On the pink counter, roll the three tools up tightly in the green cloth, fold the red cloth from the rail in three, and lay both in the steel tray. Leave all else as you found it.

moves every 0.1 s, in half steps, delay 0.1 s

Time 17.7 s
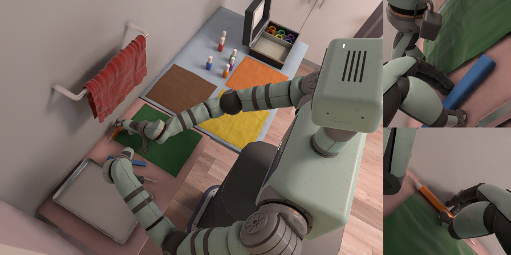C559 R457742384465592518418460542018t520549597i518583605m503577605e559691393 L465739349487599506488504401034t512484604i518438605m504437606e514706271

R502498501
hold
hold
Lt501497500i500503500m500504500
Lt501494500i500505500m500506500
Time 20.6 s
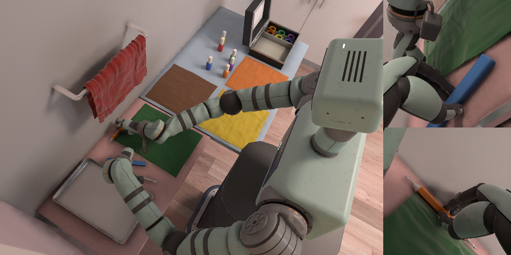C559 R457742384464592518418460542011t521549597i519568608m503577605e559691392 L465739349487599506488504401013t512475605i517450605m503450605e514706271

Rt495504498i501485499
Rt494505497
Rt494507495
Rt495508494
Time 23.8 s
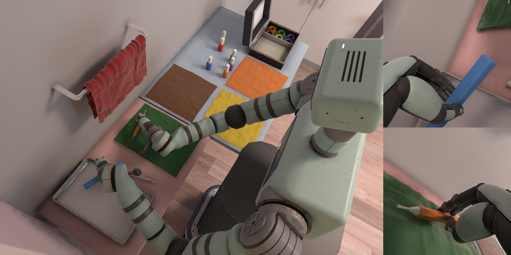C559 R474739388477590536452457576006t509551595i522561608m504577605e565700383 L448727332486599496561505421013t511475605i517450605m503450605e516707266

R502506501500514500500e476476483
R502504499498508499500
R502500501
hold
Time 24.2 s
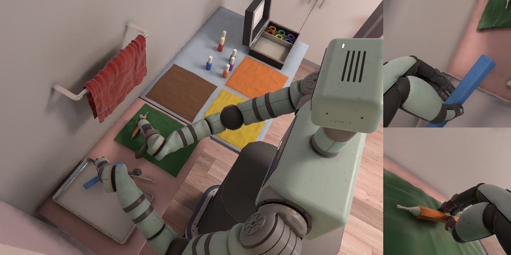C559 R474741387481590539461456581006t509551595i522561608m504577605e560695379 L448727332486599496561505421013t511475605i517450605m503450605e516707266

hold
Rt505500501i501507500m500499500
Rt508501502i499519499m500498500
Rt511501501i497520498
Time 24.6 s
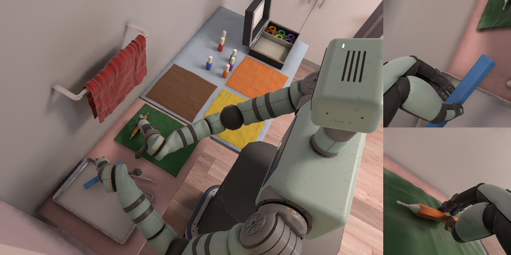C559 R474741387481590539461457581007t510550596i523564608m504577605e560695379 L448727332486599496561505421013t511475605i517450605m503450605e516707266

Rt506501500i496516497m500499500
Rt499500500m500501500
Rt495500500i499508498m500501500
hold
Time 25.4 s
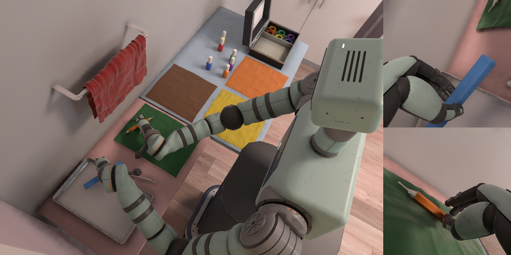C559 R474741387481590539461457581016t513551596i518584606m504576605e560695379 L448727332486599496561505421013t511475605i517450605m503450605e516707266

Ri500505498
hold
R502490501i500502499
R501484498498496499500e494492515 Lt500482494m501507497
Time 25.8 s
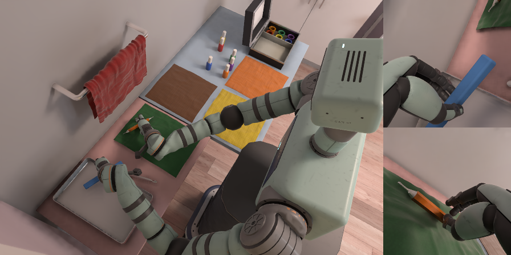C559 R474741387481590539461457581017t513551596i518585605m504576605e560695379 L448727332486599496561505421013t511475605i517450605m503450605e516707266

R496480493493488496500i500503499e493488531
R487476488488478490500e491484539
R480478482483468487500e490478545
R475482478477462485500i500502499e488472542
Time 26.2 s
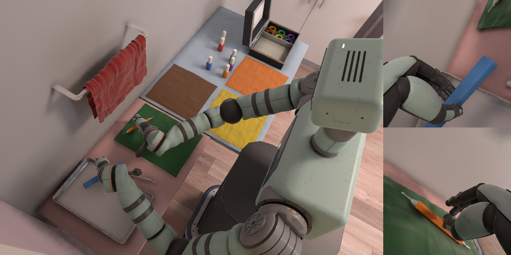C559 R471737385481593531449464578017t513551596i518586605m504576605e559693384 L448727332486599496561505421013t510475604i517450605m503449605e516707266

R473490478478464483500e487472532
R476496481480466484500e484474519
R481506486485474487500i500503499e487482509
R490512493490484493500e491486502 L502496501
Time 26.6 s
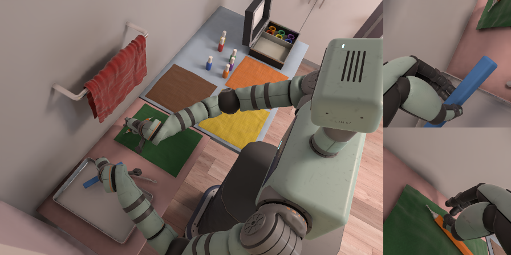C559 R466736380487598512427482566016t513551596i518584606m504576605e556688391 L448727332486599496561505421013t510475604i517450605m503449605e516707266

R502514494 Lt502483495
R510508494
R517504492
R521500491
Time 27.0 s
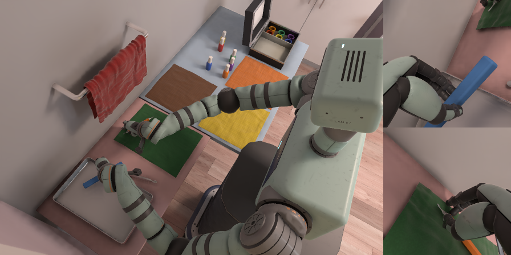C559 R466739378489599509423486563017t513551596i518586605m504576605e556687391 L448727332486599496561505421013t510475605i517450605m503449605e516707266

R522498489
R522496487
R517494490 Lt503482494i500509497
R514492496
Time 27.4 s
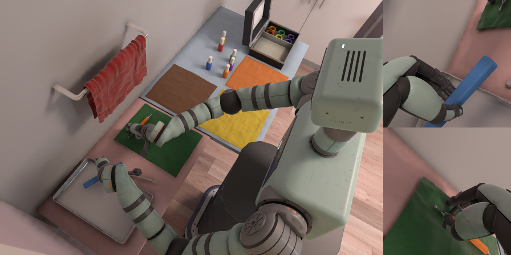C559 R470739375489599509423486563017t513551596i518586605m504576605e558690393 L448727332486599496561505421013t510475605i517450605m503449605e516707266

R510482501
R508470508 L503496503
R513464522500496500500 L511496513500498500500
R520464541500490500500 L521496531500496500500
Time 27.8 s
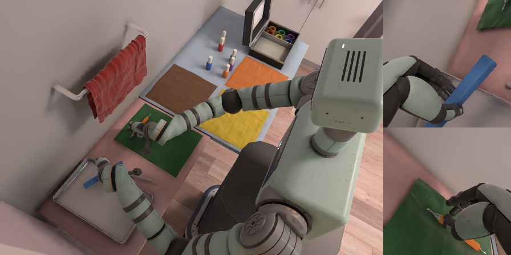C559 R471735376489599509423486563017t513551596i518586605m504576605e560691394 L448727333486599496561505421013t511475604i518450605m503449605e516707266

R530472564500484500500 L535496553500494500500
R538480581500478500500 L546496573500492500500
R541486590500476500500 L551498585498490499500
R544490595500474500500 L554502590497486497500e504494561
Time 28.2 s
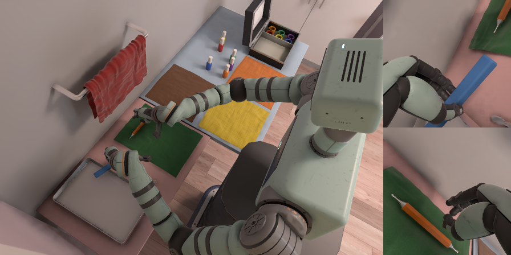C559 R476731389488599507417486554017t513551596i518586605m504576605e568692409 L454727343486599495565505424013t511475604i518450605m503449605e518709274

R544490595500474500500 L554504590497484497500e486480552
R543488593500474500500 L554506588495484495500e475470551
R541490590500474500500 L555508586496484493500e473464559
R539490584501476498500 L553510585495482495500e477458566
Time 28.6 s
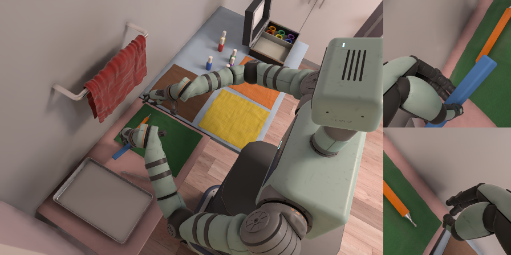C559 R486729412486599505407486534017t513551596i518586605m504576605e582686428 L467729365491599489574500433013t511475604i518450605m503449605e517705286

R532490565500482500500 L550508582495482495500e482454572
R521492543498488499500 L546506575496484493500e499460577
R511496522 L536504556497488495500e513472564
R503496505500498500500 L523500536499492498500
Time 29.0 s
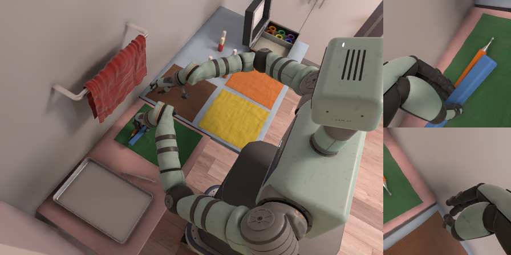C559 R492728425486599502403486522017t513551596i518586605m504576605e592679437 L477732383497599484582494443013t511475604i518450605m503449605e514697302

L512498516
hold
hold
hold
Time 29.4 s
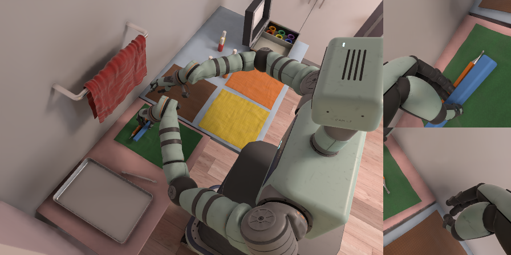C559 R492728425486599502403486522017t513551596i518586605m504576605e592679438 L479732387498599484583493445013t511475604i518450605m503449605e516694308

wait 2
L499498496
R501496496
hold
L501496496
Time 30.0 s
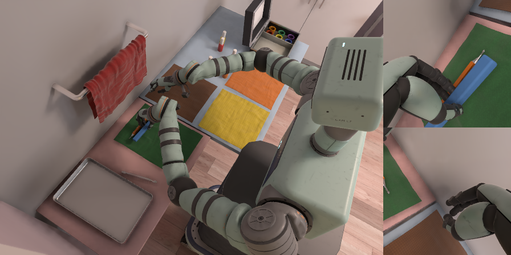C559 R492728425486599502403486522017t513551596i518586605m504576605e592679438 L479732386498599484583493445013t511475604i518450605m503449605e516694308

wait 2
L501500498
L501506498t503483495
L501512498
L499516498
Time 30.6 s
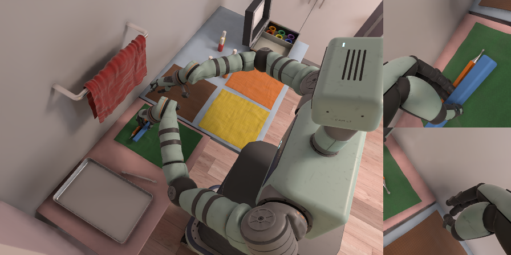C559 R492728425486599502403486522017t513551596i518586605m504576605e592679438 L479733386498599484583493445013t512475605i518450605m503450605e516695307

L499518498
L501518498
L501514498
L501506498
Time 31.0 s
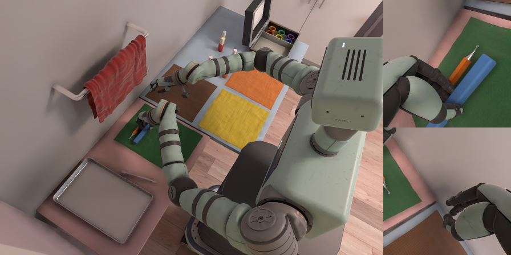C559 R492728425486599502403486522017t513551596i518586605m504576605e592679438 L479738386498599484583493445013t512475605i518449605m503450605e516695307

L501502496
hold
Lt502482494i499510497m500506498
hold
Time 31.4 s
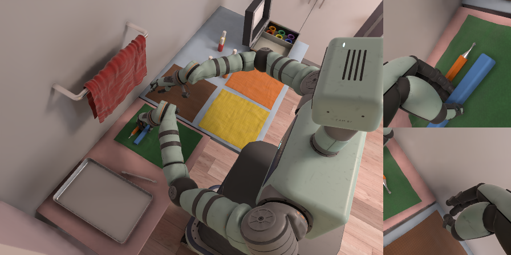C559 R492728425486599502403486522017t513551596i518586605m504576605e592679438 L479739386498599484583493445013t513475605i518450605m503450605e517695307

Rt499484506i500486501m500492500
Rt500460509i500482500 Lt501487496i500506497m500502498
R499494498t500461508 L501496498t501497498i501498499m500496499
Lt500504500i501493500m500492500
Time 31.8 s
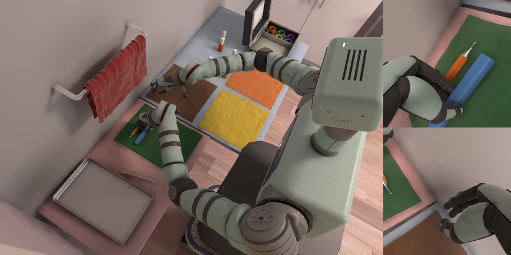C559 R492728425486599502403486522019t512544599i518579607m504573605e592679438 L479739386498599484583493445013t513475605i517449605m503450605e516695307

R501494496 L501494496t500505500i500493500m500492500
L504488495t500506500i500494500
L504478495t500503500i500497500m500498500
L503460497
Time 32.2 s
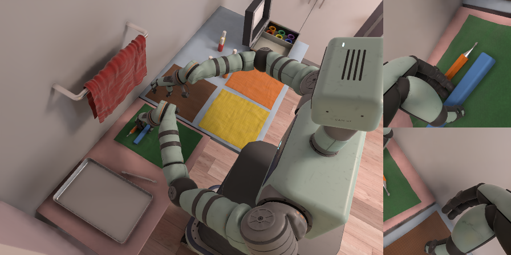C559 R492727425486599502403486522045t512511605i518568605m504569605e592679438 L479738386498599484583493445025t512479604i518442605m503441605e517695307

L503448497
L503450497i500501500
L501462496
L501478498
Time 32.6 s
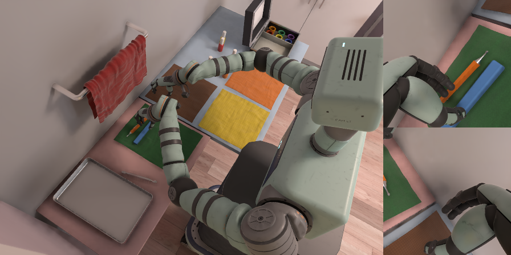C559 R492727425486599502403486522046t512510605i518568605m504569605e592679438 L479729386498599484583493445027t512480604i518441605m503441605e516695308

hold
hold
hold
L502498494501502498500
L504502487498508493500
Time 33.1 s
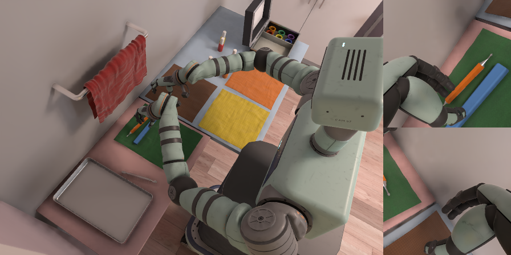C559 R492727425486599502403486522046t512510605i518568605m504569605e592679438 L479727386498599484583493445026t512480604i518442605m503441605e516694308

L506508471496518486500
L507514452493532479500e499522466
L507516436495546474500e506532456
L505514421499560473500e507538444
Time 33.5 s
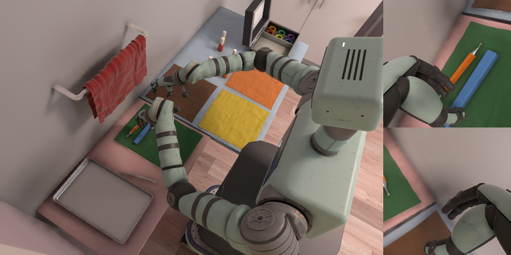C559 R492727425486599502403486522046t512510605i518568605m504569605e592679438 L481729380505598481574483434026t512480604i518442605m503441605e516697303

L501508407508570479500e510540434
L493500396516572488500e516540428
L491494392523572498500e521536425
L488490393526568509500e522532427
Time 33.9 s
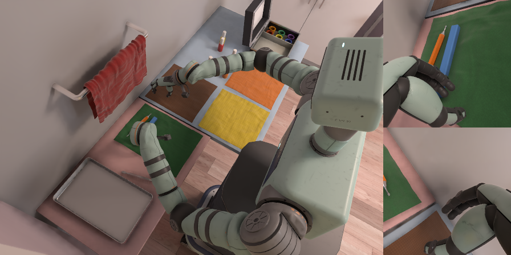C559 R492727425486599502403486522046t512510605i518568605m504569605e592679438 L481731361510598482530480407026t512480604i518442605m503441605e519706289

L486486401527560516500e523526434
L489484414524550519500e521518446
L492484431519538520500e518512457
L496488455512524516500e510506472
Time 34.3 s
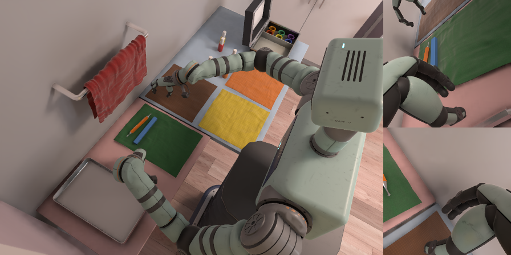C559 R492727425486599502403486522046t512510605i518568605m504569605e592679438 L478729341494600501487500401026t512480604i518442605m503441605e525713274

L500494479504512507500e503502488
hold
hold
hold
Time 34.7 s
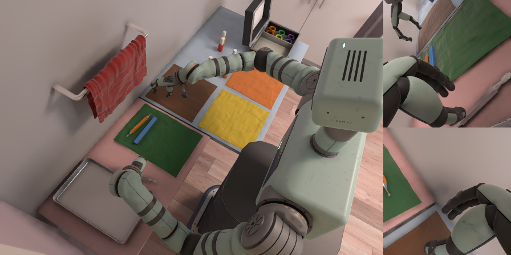C559 R492727425486599502403486522046t512510605i518568605m504569605e592679438 L477728335487599508475504403026t512480604i518442605m503441605e527714270

hold
L501506498
L502516499
L503526497
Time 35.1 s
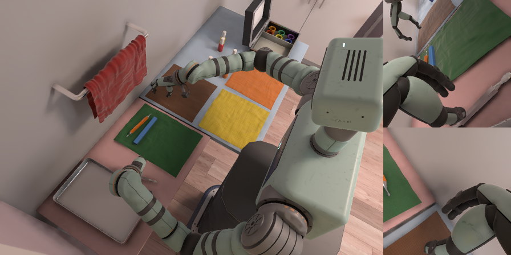C559 R492727425486599502403486522046t512510605i518568605m504569605e592679438 L477729335488599507475504403026t512480604i518442605m503441605e527714270

L504534499
L502534499502502501500e508504494
L502530499e500500484
L501522498500500500500e499500489
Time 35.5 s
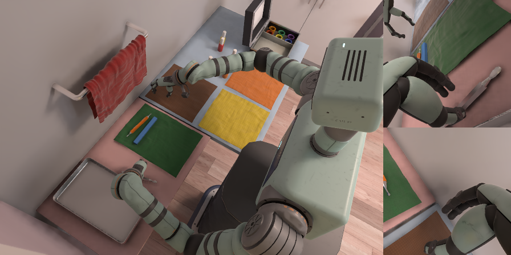C559 R492727425486599502403486522046t512510605i518568605m504569605e592679438 L478736335488599508474504403026t512480604i518442605m503441605e530715269

L501514498
L502504499
hold
hold
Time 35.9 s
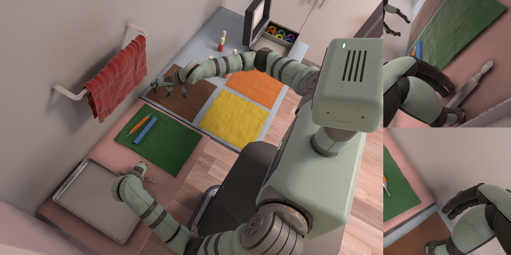C559 R492727425486599502403486522046t512510605i518568605m504569605e592679438 L478739335488599508474504403026t512480604i518442605m503441605e530715268

Lt501498500i500501500m500502500
Lt501496500i500504500m500505500
hold
Lt501496500i500504500m500505500
Lt501495500i500504500m500505500
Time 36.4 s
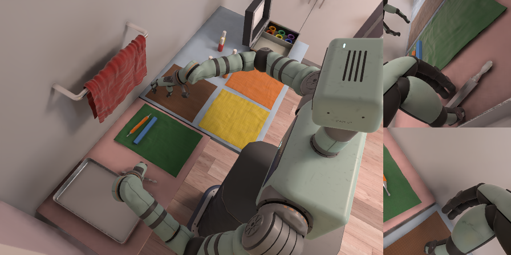C559 R492727425486599502403486522046t512510605i518568605m504569605e592679438 L478739335488599507474504403022t512480604i518445605m503445605e530715268

Li500504500m500505500
Lt501495500i500504500m500505500
Lt501494500i500504500m500505500
Lt501494500i500504500m500505500
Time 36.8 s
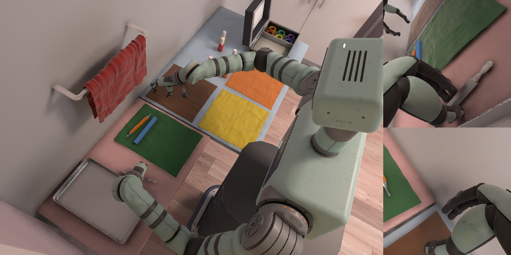C559 R492727425486599502403486522046t512510605i518568605m504569605e592679438 L478739335488599507474504403015t512478605i518449605m503451605e530715268

Lt501494500i500504500m500505500
Lt501493500i500504500m500505500
Lt501498499i500505500m500500499
Lt501494498i500502499m501502498
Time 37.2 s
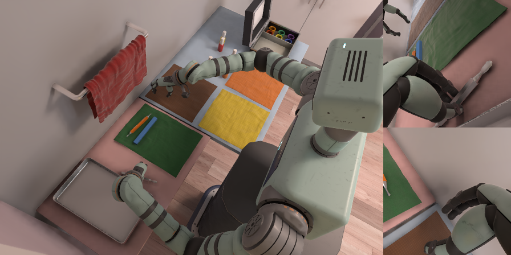C559 R492727425486599502403486522046t512510605i518568605m504569605e592679438 L478739335488599507474504403008t512475605i518453605m503455606e530715268

Lt502489497i500503498m501503498
hold
hold
L501498498i499504499
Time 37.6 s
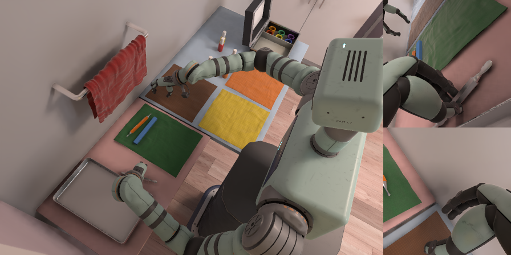C559 R492727425486599502403486522046t512510605i518568605m504569605e592679438 L478739335488599507474504403006t512473605i518454605m504455605e530715268

L502492499
L502476501
L500460500
R502496499 L501460498t500493498
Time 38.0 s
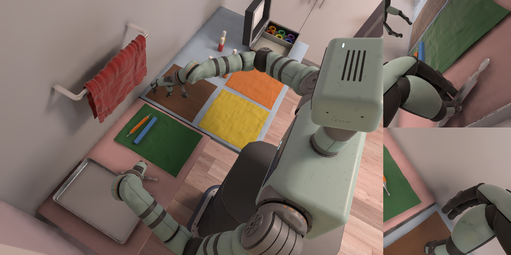C559 R492727425486599502403486522046t512510605i518568605m504569605e592679438 L477736335488599508474504403006t513472605i517453606m504455605e529715267

L502466499
L502478499
hold
hold
